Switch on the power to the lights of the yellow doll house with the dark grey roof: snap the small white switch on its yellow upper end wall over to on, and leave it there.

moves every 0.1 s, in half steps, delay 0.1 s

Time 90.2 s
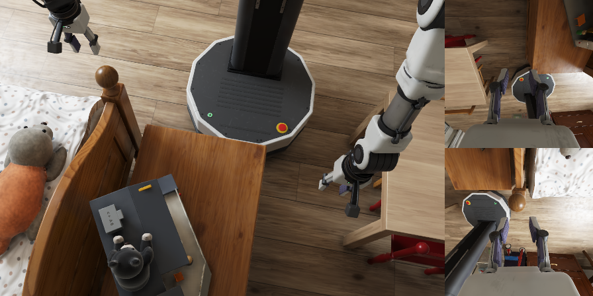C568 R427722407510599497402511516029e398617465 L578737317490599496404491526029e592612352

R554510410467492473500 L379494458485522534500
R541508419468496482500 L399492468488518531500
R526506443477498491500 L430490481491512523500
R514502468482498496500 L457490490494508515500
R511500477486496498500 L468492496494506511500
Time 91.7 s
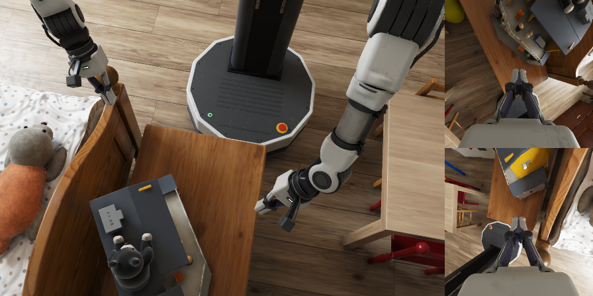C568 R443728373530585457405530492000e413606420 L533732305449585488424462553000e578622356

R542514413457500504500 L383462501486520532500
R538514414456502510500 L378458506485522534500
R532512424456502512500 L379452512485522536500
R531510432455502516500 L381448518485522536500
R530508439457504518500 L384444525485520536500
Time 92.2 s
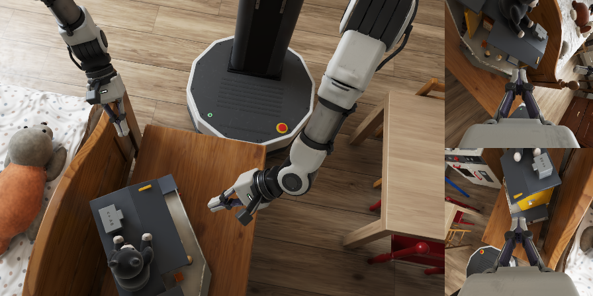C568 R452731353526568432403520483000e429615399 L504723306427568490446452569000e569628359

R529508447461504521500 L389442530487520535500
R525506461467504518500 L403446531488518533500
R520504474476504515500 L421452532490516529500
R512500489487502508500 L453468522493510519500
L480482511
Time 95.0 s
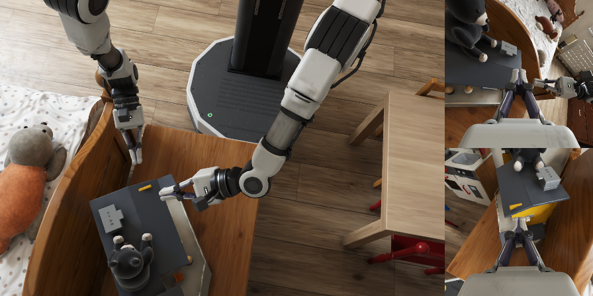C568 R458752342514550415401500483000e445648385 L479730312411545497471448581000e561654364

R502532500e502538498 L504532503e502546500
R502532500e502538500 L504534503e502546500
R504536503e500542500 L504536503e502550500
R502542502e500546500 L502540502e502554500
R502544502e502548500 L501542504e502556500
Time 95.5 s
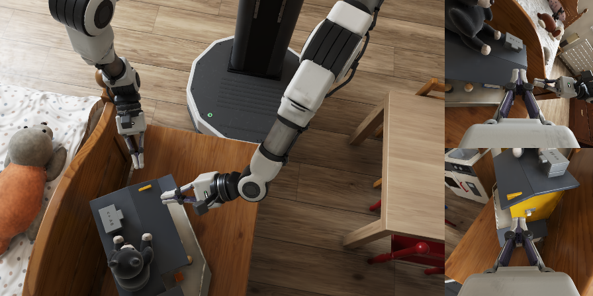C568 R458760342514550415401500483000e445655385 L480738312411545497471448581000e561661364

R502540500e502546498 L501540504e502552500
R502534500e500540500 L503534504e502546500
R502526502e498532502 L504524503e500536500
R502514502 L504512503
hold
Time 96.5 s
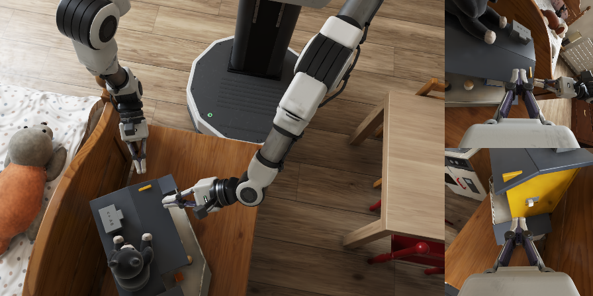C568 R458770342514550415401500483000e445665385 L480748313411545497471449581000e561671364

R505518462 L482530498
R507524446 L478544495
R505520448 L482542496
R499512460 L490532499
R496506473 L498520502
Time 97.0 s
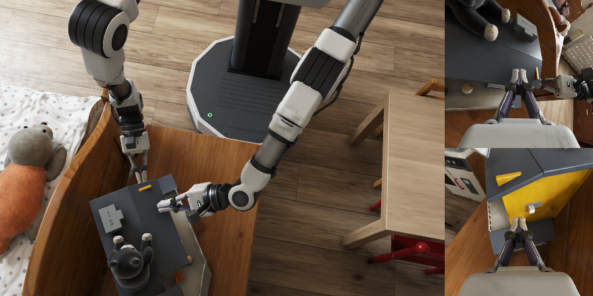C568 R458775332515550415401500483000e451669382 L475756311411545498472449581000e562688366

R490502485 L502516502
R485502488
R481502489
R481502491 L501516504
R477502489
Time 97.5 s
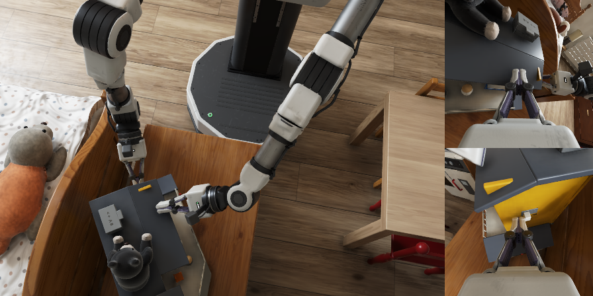C568 R456775329515550415401500483000e450670382 L475756311410544498473449582000e563691367

R477500491
R485500494
hold
hold
R504496515 L514492502
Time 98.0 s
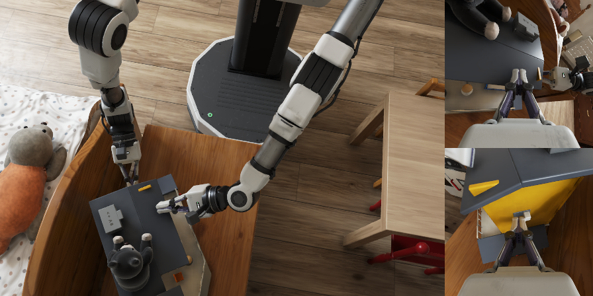C568 R453775328515550415402500483000e448671383 L475756311410544498473449582000e562691367

R510488532500500498540 L526468499501498496540
R511470550500500498540 L530450500500498498540
R511448556500500500540 L527444508498500498540
R509442556500500502540 L524452513500500500540
R506448545500500500540 L519462509500500500540
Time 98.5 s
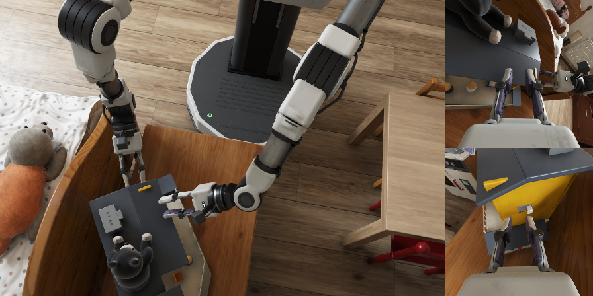C568 R454771335515550415401501483039e444665385 L479750310411545497472449581038e562675364

R504470529500500500540 L511478506500500500540
R502488512500500500524 L506490503500502500531
hold
R502498500
hold
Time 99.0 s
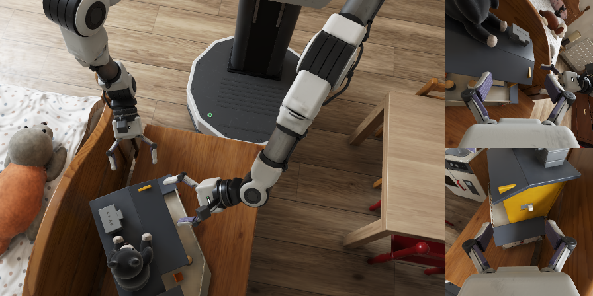C568 R454764341514550415401500483096e441659388 L481745311411545498472449581096e562668364

hold
hold
hold
hold
hold
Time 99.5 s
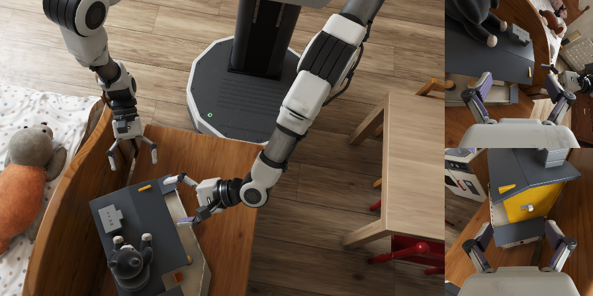C568 R454764341514550415401500483096e440658388 L481745311411545498472449581096e562668364

hold
hold
hold
hold
hold
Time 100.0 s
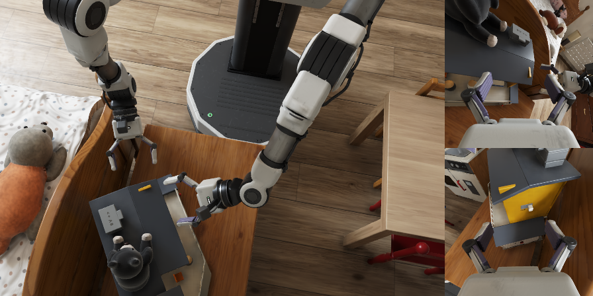C568 R454764341514550415401500483096e440658388 L481745311411545498472449581096e562668364

done
